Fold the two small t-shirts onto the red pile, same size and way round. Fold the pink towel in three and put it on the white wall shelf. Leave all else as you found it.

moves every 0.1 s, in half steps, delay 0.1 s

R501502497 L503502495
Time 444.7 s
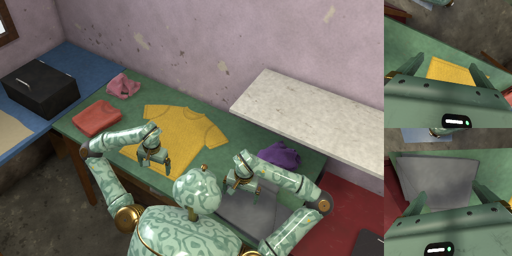C546 R546790435501600500408501538110e612761408 L461789468499600500407500538110e400767472

R501498496 L503498495
R501492496e482480510 L503492495e481500487
R500482494502500499500e480468502 L502482493502500499500e479488481
R500474494e479460499 L502472493e478480478
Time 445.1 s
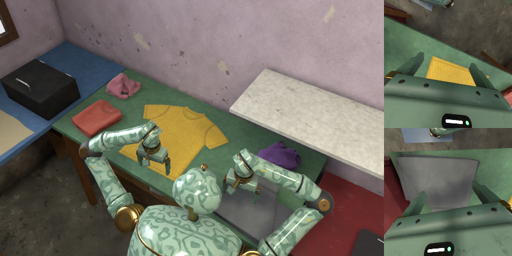C546 R546789435501600499408501538110e611759407 L461788468499600500407500538110e400766471

R501468496e476456497 L503466495e480474477
R503460495e474450498 L503460495e482468476
R502454493e473446496 L503454495e481464475
R500460494e474450498 L503458495502500499500e480468477
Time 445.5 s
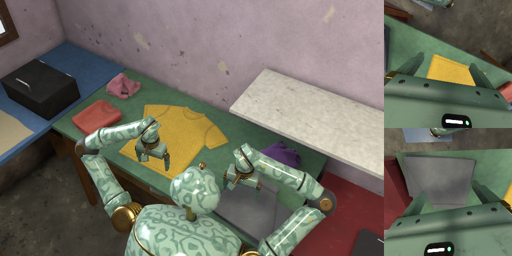C546 R546780435501600500408501538110e610751403 L461779467500600500407500538110e399757467

R501466497e475454502 L503466497e481472481
R502466499502500499500e475452502 L503466497e481470481
R501460496e472446499 L503460495e482464478
R501458496e472446499 L503458495e482464478
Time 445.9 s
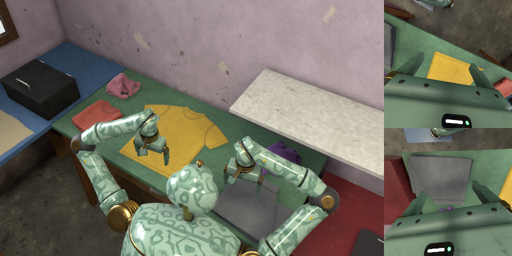C546 R546771434501600501408501538110e608741398 L461770467500600501407500538110e398747464

R503460497e473448500 L503460497e482466478
R503464497e473452502 L503462497e483468480
R501466496e472452505 L503464497e484470482
R501466496e472452505 L503464497e484470482
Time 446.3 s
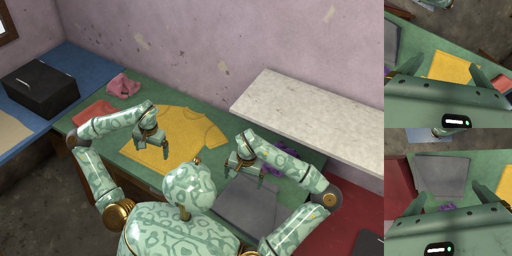C546 R546762434501600501408501538110e606731394 L461761467500600500407500538110e398736460

R501464497e473454507 L503466497e484470482
R503464497e473454507 L503464497e484468482
R503466497e473452507 L503464497e483466480
R501462496e470448505 L503460495e482460478
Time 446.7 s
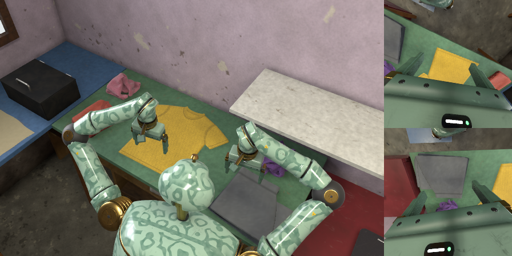C546 R546753434501600501408501538110e604722390 L461752467500600500407500538110e398727456

R501458496e468446506 L503458495e484456476
R503460497e469448508 L503460497e484456476
R504464499e471450507 L504462499e484456476
R504462499e469448508 L504460499e486452475
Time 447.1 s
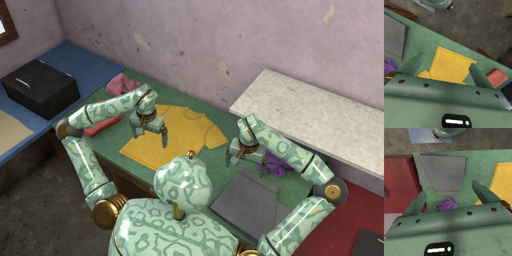C546 R546744434501600501408501538110e602711387 L461743467500600500408500538110e397715452

R503458495e467448509 L503458497e487448473
R501460496500500500500e468450510 L503460495e487448473
R501462497e468450512 L503460497e489446472
R503464497e468450512 L504460499e490440468
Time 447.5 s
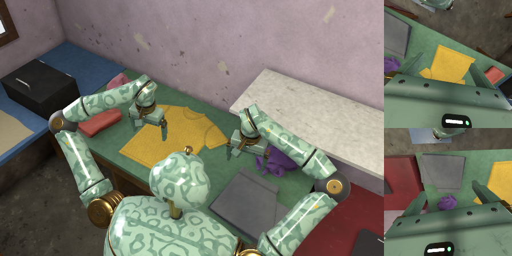C546 R546735435501600500408501538110e600701384 L461734467500600500408499538110e397701446

R503462497e468448510 L503458497e490436463
R503462497e466450513 L499456492502498499500e487444466
R503464497e467452515 L498452486504498499500e483456474
R502466499e467454515 L498452486506500498500e481464481
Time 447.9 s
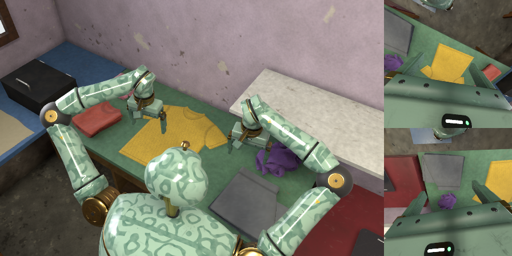C546 R546726435501600500408501538110e598691381 L460724466500600501407499537110e397686438

R501472497e470456516 L498460486e481470487
R503482497498500501500e473464519 L500472487502500499500e481478494
R503490497e473476521 L501484491e485492499
R504498499
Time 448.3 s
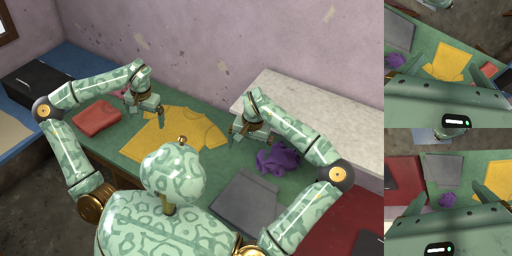C546 R546720435501600499408501538110e596683379 L460716464501600503407499538110e396676434

hold
hold
hold
L503498495
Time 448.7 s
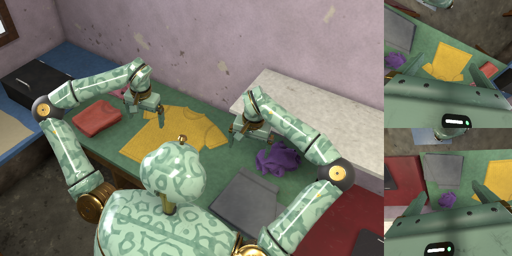C546 R546720436501600499408501538110e596682379 L459716464501600503407499538110e396676434

hold
B500503498
B501508495
B501514492
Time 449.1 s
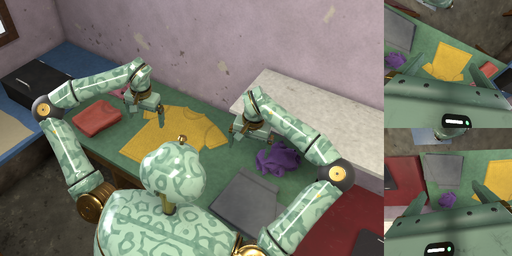C546 R546720435501600499408501539110e596682379 L460716465501600503407499538110e395676434

B501520489
B502525485
B503529482
B503533480
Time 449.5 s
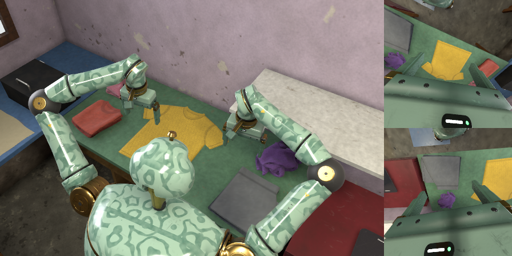C546 R540720437501600499409501542110e589682379 L455716470501600503409499542110e391676441

B503538477
B503543474
B503547472
B504550469
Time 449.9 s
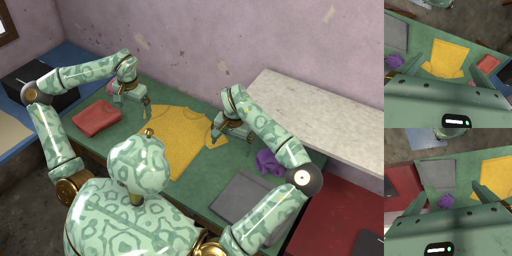C546 R529719437501600500413501549110e576683380 L447714475502600504412499548110e384676455

B506552469
B506554468
B505556467
B505557465
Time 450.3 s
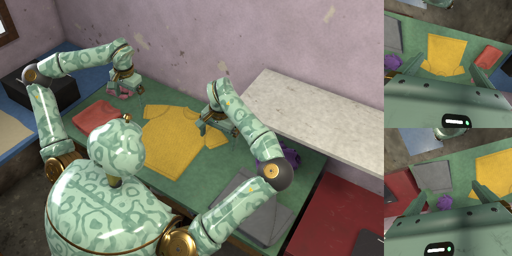C546 R519720446501600499418501557110e558683383 L441716493501600503418499557110e376676476

B506557465
B506558464
B505559466
B505559466
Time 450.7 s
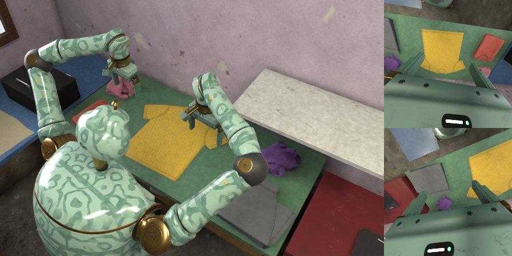C546 R508720454501600499425501566110e538682388 L435716510502600503424500565110e365677499

B505556466
B506554466
B505553468
B504550471
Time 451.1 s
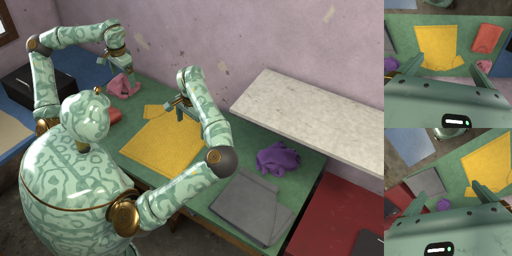C546 R497721463500600499432501573110e519682395 L431716525502600503432499573110e359677523

B504546473
B504543474
B503539476
R499500498 B503535479
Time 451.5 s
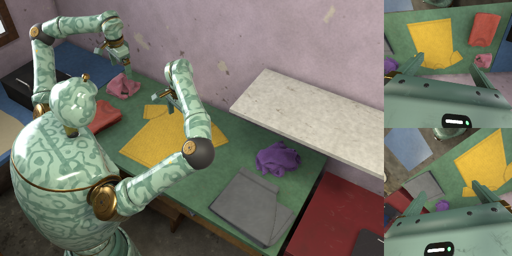C546 R489720471500600499439501579110e504682401 L428716539502600503438499578110e356677543

B503530482
B502525485
B501520488
B501515491
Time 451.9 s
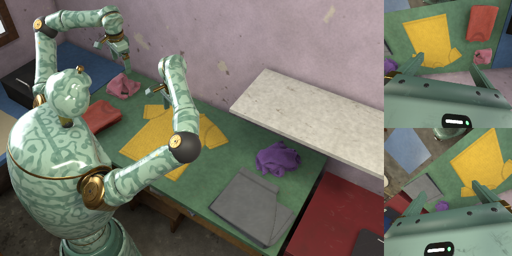C546 R484721477500600499443501582110e495682406 L426716547502600502442500582110e355677556

B501509494
hold
hold
hold
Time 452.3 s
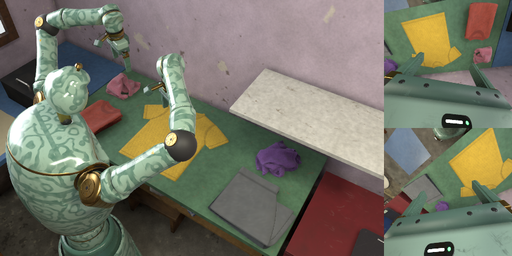C546 R482721478500600499444501583110e492682408 L426716549502600502443499582110e355677561

hold
hold
hold
hold
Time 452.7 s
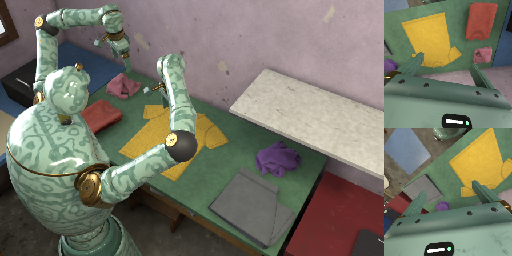C546 R482720478500600499444501583110e493682408 L426716549502600502443499582110e355677561

hold
R500506500e503506501 L500508500e503508501
R501522502e505518503 L501522502e505526509
R503536501e509532501 L503534501e510548518
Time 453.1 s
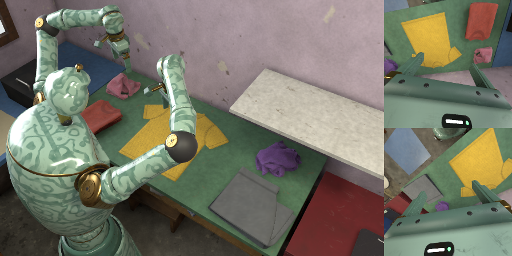C546 R483722478500600499444501583110e493682408 L426718549502600503443499582110e356678561

R503546501e513542502 L503546501498500501500e512560523
R500548500499500503500e516544503 L501550502e511560522
R500542500e514540504 L500542500e510552518
R497534499500500500500e511536503 L499534498e511546513
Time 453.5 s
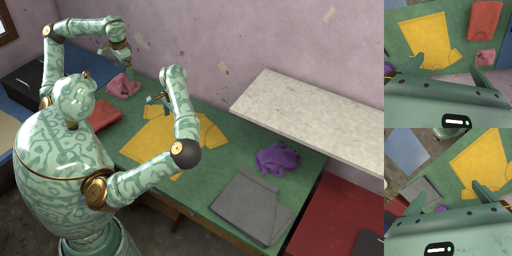C546 R483732478499600498444501583110e496691408 L427728550502600502443500582110e358690565

R497534499e511536503 L499534498501500502500e510544511
R500536500e511538503 L497536499e508546512
R500538500e514542504 L497540499e507550515
R497538499e514542504 L499540498e507552517
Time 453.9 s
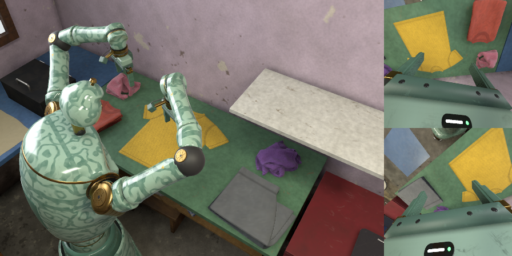C546 R483741478500600499444501583110e498699409 L427736550502600502443499582110e360700568

R497536499e513540502 L499536498e509550514
R499536498e514540504 L497536499e509552514
R497530499e511538503 L495530497e509550514
R495518497e507528502 L495518497e508540510
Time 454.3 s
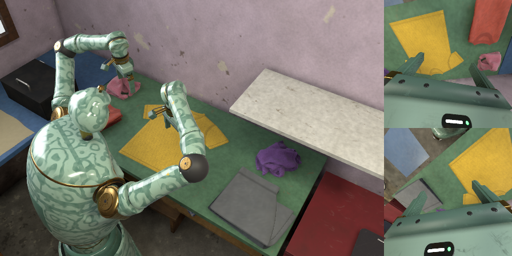C546 R483749478500600499444501583110e501709410 L427745550502600502443499582110e362712572

R494504496501500497500e504514501 L497504497501500497500e504520505
Re501502497 L497498497
hold
hold
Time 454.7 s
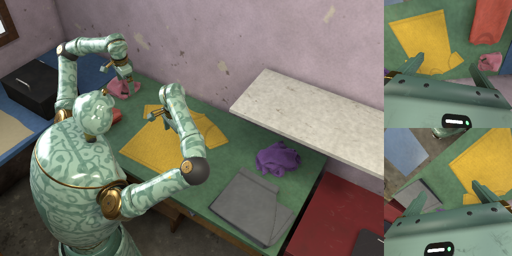C546 R482750477501600499444501583110e502712410 L426746549503600503443499582110e362717573

hold
R501504502498504501500 L505502503500494500500
R499506503498510501497 L509504503500484500497
R499510504500518500500 L516510505499476498500
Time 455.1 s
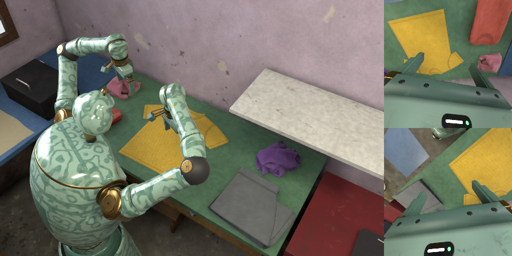C546 R483751478501600498446502584109e502712410 L427746549503600503440499580109e363717573

R502514506500522500500 L523512507499470496500
R499514504498524501500 L523512507499466496500
R499514504498524501497 L524512509499464496497
R500516506500524500500 L522514510501466497500
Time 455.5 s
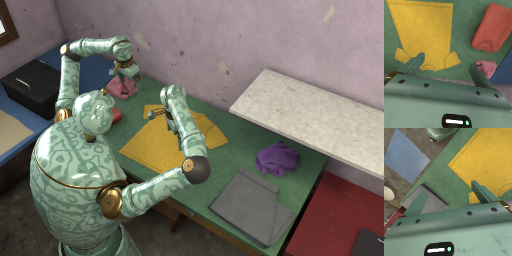C546 R483754479500600497461502592104e503714412 L432749551504600503423501564104e366718574

R500516506500524500500 L523514507501466497500
R497514505498524501500 L525514507499466496500
R497514505498524501496 L523514507499466496496
R497516505498524501500 L524514509501466496500
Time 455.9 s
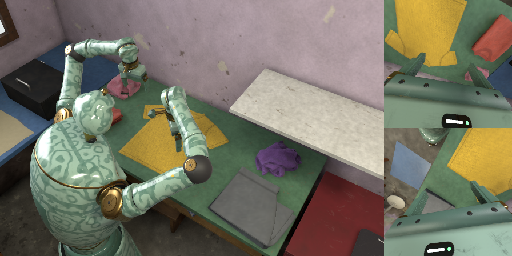C546 R483757480499600496479503598100e504716414 L437752553505600504409503541100e370720575

R497516505500522500500 L524514509501466496500
R497516505499522498500 L525516507499466496500
R496516506497524499496 L525516507499466496496
R496516506498524501500 L524516509501466497500
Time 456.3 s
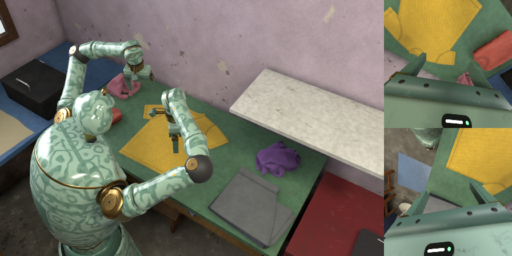C546 R482761482499600495497504600096e505718416 L443756555506600506401506515096e374721576

R497516505500524500500 L525516507501466497500
R497516503500524500500 L527516506499466496500
R495516504498524501497 L525516507499466496497
R495516504498524501500 L523516507501466496500
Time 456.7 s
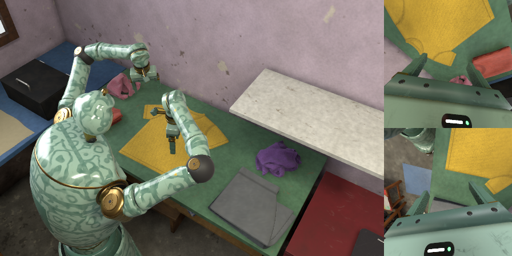C546 R482765483498600495516505599093e506720417 L449760557507599507401508488093e379723576

R495516504500524500500 L525516507501466496500
R495516504500524500500 L527516506499466496500
R495518504498524501496 L527518506499466498496
R495518504498522501500 L525518507501468497500
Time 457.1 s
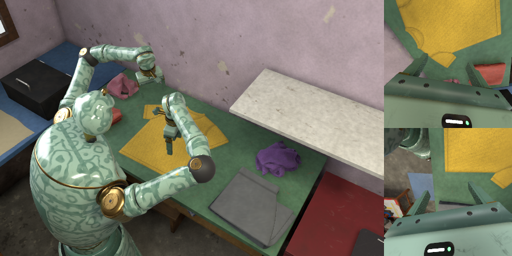C546 R481769484497600494534506594089e507723419 L455764558507599509408510463089e384725577

R494516502498522501500 L525518507501466496500
R494516502498524501500 L527518506501466496500
R494518502499526498495 L527518506499466496495
R494518502499526498500 L529518505498466494500
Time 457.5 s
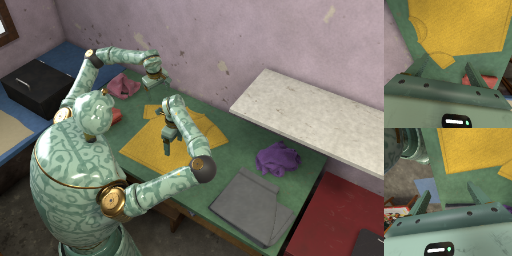C546 R480773485496600493551508586084e508725421 L461768560506599511421512440084e389727576

R492516502497524499500 L527516504499470492500
R494508500497516499500 L515510501501482496500
R497502499
hold
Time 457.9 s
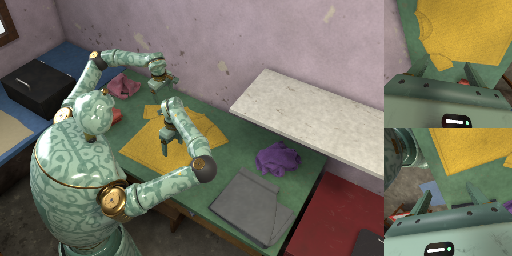C546 R479776485496600493563508577084e509727422 L466771561508599512434514426084e394729576

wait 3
L497498499
hold
L498498501
hold
hold
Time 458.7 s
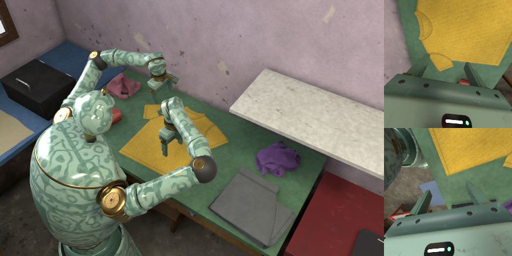C546 R479776485496600493563508577084e509727422 L466771561508599512434514427084e393729576

hold
R496506501500512500497 L513506500499486496497
R492512502497524499500 L526514502498470494493
R492516502497528499496 L531518505498466492500
R492516502497528499493 L531518505498466492497
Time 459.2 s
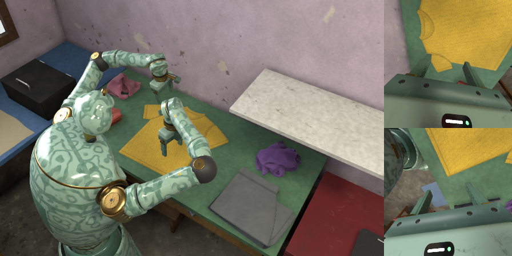C546 R478777485496600492570509571081e509728423 L468773561508599512443515419077e396731576

R490514501497526497500 L530518503498466492500
R490514501497526497497 L530518503499468492497
R490514503497528499500 L531518505500468494500
R490514503497528499497 L531518505498466494497
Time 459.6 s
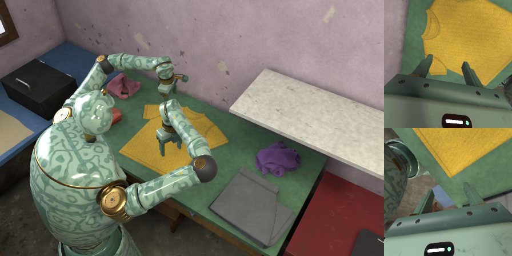C546 R476781486496599491583509554071e510731425 L476777562511598514466517407071e401734575

R489516504497528499500 L532520502499466492500
R489518504497528499496 L532522502499466492496
R489518504497528499500 L533522504498466492500
R488518502497526499497 L531522505498468492497
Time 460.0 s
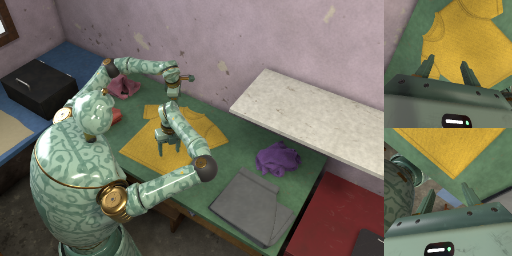C546 R474785487495599490593509535064e510734428 L483782563512598516493517402064e407738573

R488518502497526497500 L531522505499468492500
R489518504497528497497 L532524502499466492497
R489522504499528498500 L532526502499466492500
R489524504499528498496 L533528504498468492496
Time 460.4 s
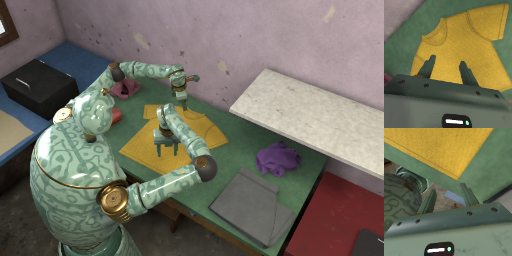C546 R472789488494599488599507514058e510737431 L490787565513598518519515403058e413742570

R489524504497528499500 L531530505498468494500
R489526504497526499497 L531530505500466494497
R488528502497526499500 L531532505499466492500
R488530502497528499497 L530534503499466492497
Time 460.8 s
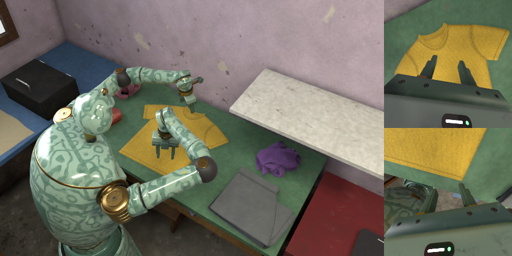C546 R470795489493599488600506492051e511742433 L497794566512597520544512411051e419747567

R489534504497528497500 L531538505498466492500
R489540504497528497497 L531544505498468492497
R489552506499528496500 L530554507498468492500
R489562504499528496500 L529562505497468490500
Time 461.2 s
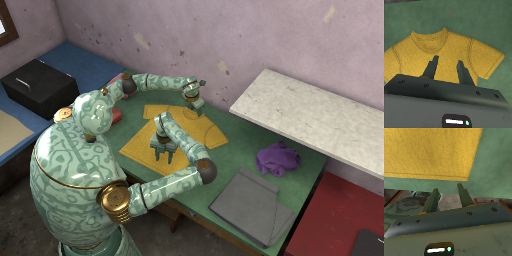C546 R467803490492599487596504471045e511748435 L505803567512597522566508426045e426753562

R490564503499526498500 L527562504497470490500
R492558502499522498497 L522556503496474493497
R494544502499516498500 L518544503499482496500
R494532502499510498500 L511530501499488496500
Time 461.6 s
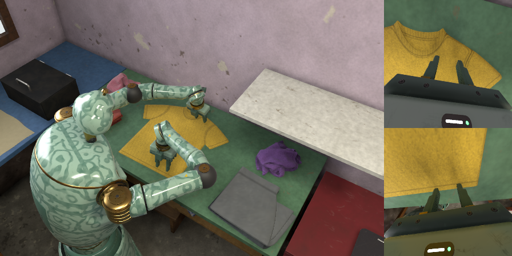C546 R465817491492599488588501452042e511758437 L510817568513597521582502443042e431762556

R496514501499506498500 L504512501
L500502500500498500500
hold
R499500498
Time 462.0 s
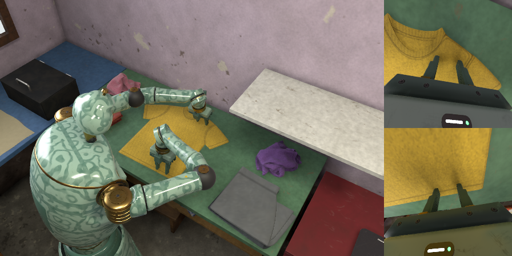C546 R465821491493599488585500448042e510761438 L512821568513597522585501448042e433764553

hold
hold
R499500498 L501500504
R499504496 L506506511
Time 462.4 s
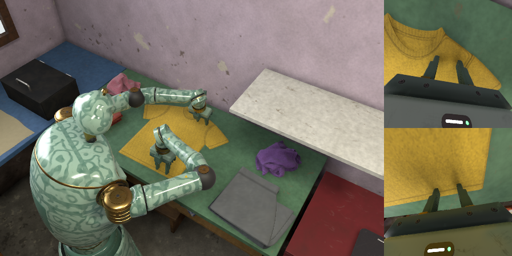C546 R465821491493599488585500448042e510761438 L512821568512597522585501448042e433764553

R498506494 L508508510
R498506494 L504506507
L501504502
L500504500
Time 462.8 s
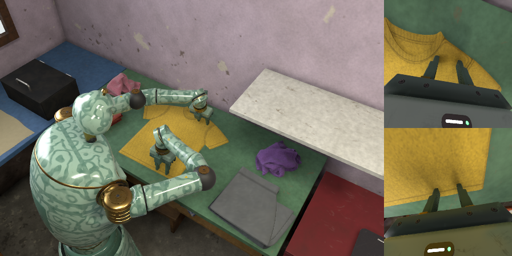C546 R465821491493599488585500448042e510761438 L513823570512597521585501448042e435765551

R499504498 L501504502
L501506502
hold
L500504500
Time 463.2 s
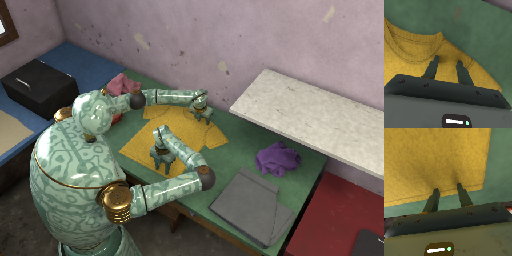C546 R465821491493599488585500448042e510761438 L513823570512597522585501448042e435765550

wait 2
L501506502
hold
R499504498499500503493 L500504500499500498493
hold
L500506500
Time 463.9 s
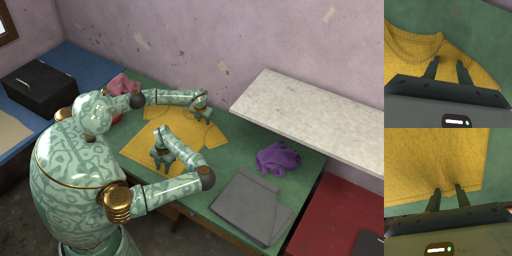C546 R465821491492599488585500448035e510761438 L513823570513597521585500448035e435765551

hold
R499504498500500500496 L500506500500500500496
hold
hold
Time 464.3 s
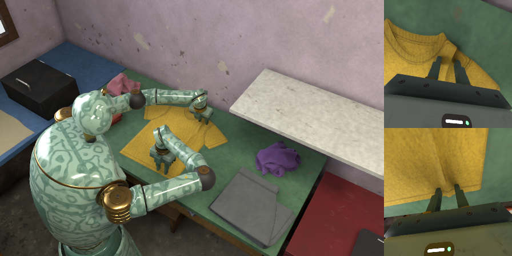C546 R465821490493599488585500448031e510761438 L513823570513597522585500448031e435765551

hold
R499506498498500501495 L500506500500500500495
hold
R499504498
hold
